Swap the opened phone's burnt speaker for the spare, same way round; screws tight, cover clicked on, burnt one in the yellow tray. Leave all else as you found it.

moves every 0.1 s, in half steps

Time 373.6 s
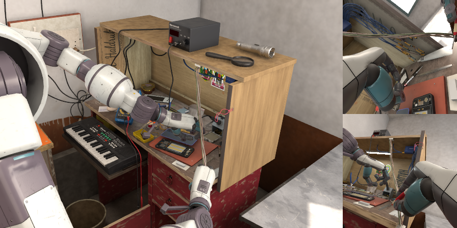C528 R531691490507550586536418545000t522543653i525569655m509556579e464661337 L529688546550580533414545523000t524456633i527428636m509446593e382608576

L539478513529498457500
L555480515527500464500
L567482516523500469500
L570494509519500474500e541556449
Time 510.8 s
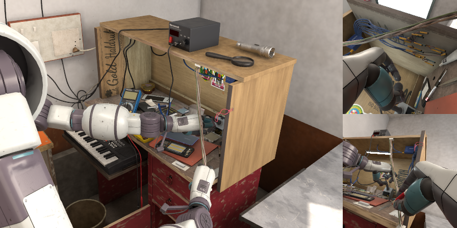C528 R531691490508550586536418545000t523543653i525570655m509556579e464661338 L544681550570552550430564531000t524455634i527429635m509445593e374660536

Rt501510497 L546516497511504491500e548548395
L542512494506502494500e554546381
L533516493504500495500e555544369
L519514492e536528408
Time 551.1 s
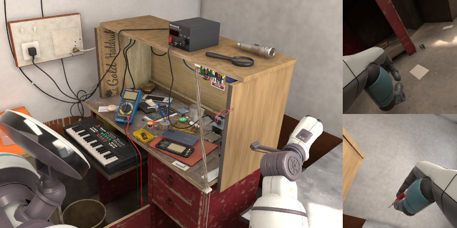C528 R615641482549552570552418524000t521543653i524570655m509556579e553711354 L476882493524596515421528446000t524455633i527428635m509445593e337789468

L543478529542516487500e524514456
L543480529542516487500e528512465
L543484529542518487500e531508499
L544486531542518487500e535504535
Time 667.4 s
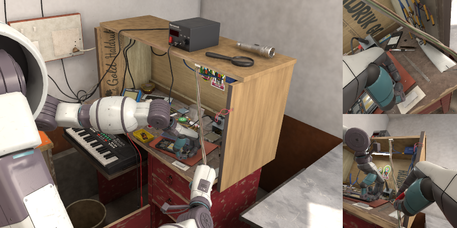C528 R531690490507550586536418544000t522543653i525570655m509556579e464661338 L520705534504600492419499442000t524455634i527428635m509446592e382657537

L498500497500468500500
L499500491501462502500
L499500491501462502500
L500498493501460502500e525512465
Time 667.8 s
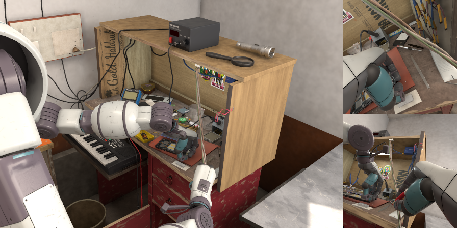C528 R531690490507550586536418544000t522543653i525570655m509556579e464661338 L520704533505600493434498425000t524455634i527428635m509446592e385660530

L497500492501460502500
L499500491501460502500
L499502491501464502500
L501500494501476502500
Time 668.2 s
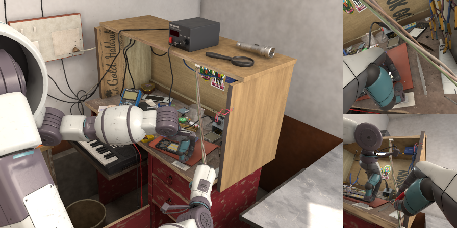C528 R531690490507550586536418544000t522543653i525570655m509556579e464661338 L520705531507600495459498409000t524455634i527428635m509446592e390663522

hold
hold
hold
L508500497500504500500
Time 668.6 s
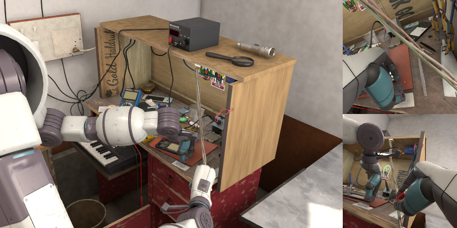C528 R531690490507550586536418544000t522543653i525570655m509556579e464661338 L520704532506600495461498408000t524455634i527428635m509446592e391663521

L515500497500510500500
L518502498500512500500
L513504498500508500500
L508506497500504500500
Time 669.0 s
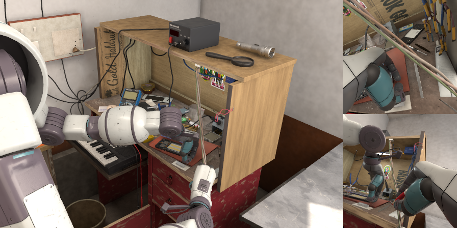C528 R531690490507550586536418544000t522543653i525570655m509556579e464661338 L523705531506600495455498411000t524455634i527428635m509446592e393662521

L503506498
hold
L500502500
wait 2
L500502500
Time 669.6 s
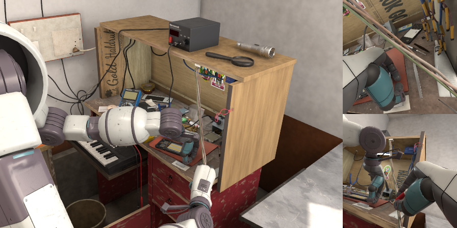C528 R531690490507550586536418544000t522543653i525570655m509556579e464661338 L523706531506600495454498411000t524455634i527428635m509446592e393662521

L498504501
L498506501
L498506501
L500506500
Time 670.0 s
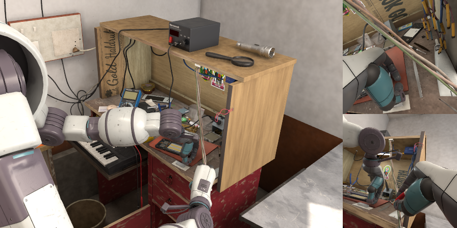C528 R531690490507550586536418544000t522543653i525570655m509556579e464661338 L523707531506600495454498411000t524455634i527428635m509446592e393662521

L500506500
hold
L500504500
hold
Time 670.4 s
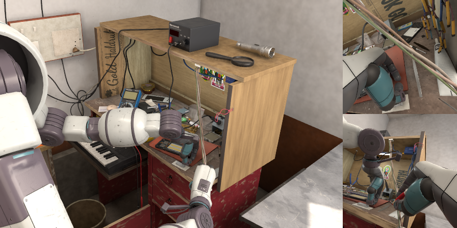C528 R531690490507550586536418544000t522543653i525570655m509556579e464661338 L523707531506600495454498411000t524455633i527428635m509446592e393662521

L500500500
hold
hold
hold
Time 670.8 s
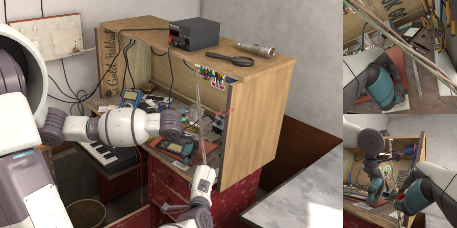C528 R531690490507550586536418544000t522543653i525570655m509556579e464661338 L523707531506600495454498411000t524455633i527428635m509446592e393662521

Lt500501500
hold
hold
Rt500509497
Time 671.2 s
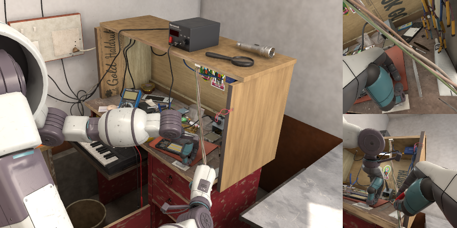C528 R531690490507550586536418544000t522543653i525570655m509556579e464661338 L523707531506600495454498411000t524455633i527428635m509446592e393662521

hold
Lt500499500
Lt500496500i500503500
Lt500495500i500505500
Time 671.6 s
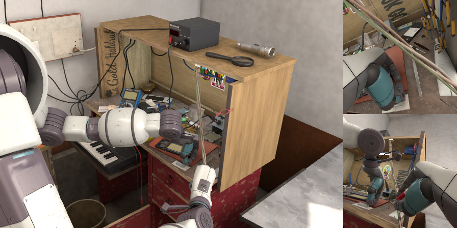C528 R531690490507550586536418544000t521543653i525570655m509556579e464661338 L523707531506600495454498411000t524453633i527430635m509446592e393662521

Lt500495500
Lt500499500i500502500
Lt500498499i500502499m500500499
Lm500500496
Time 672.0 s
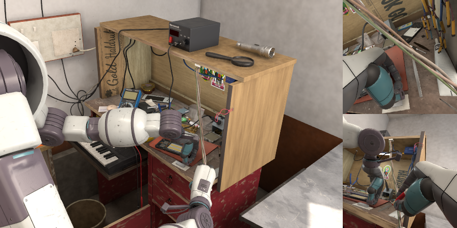C528 R531690490507550586536418544000t521543653i525570655m509556579e464661338 L523707531506600495454498411000t524451633i527432635m509446592e393662521

hold
Rt502509498 Lm500500496
Lm500500496
hold
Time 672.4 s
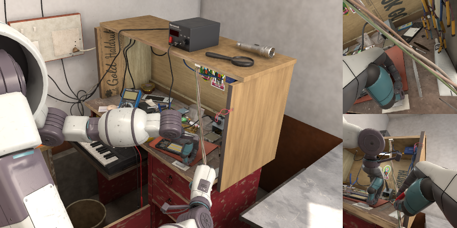C528 R531690490507550586536418544000t521543653i525570655m509556579e464661338 L523707531506600495454498411000t524450633i528433635m509445587e393662521

Li500502499m500500498
hold
Lm500500499
hold
hold
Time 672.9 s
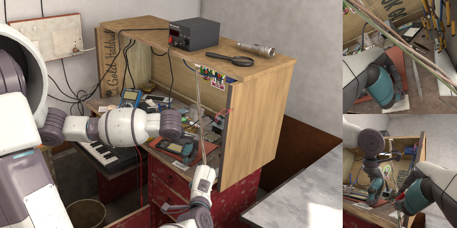C528 R531690490507550586536418544000t521543653i525570655m509556579e464661338 L523707531506600495454498411000t524450633i528433635m509445585e393662521

Lm500500501
L500498500
hold
L500498500
L500498500
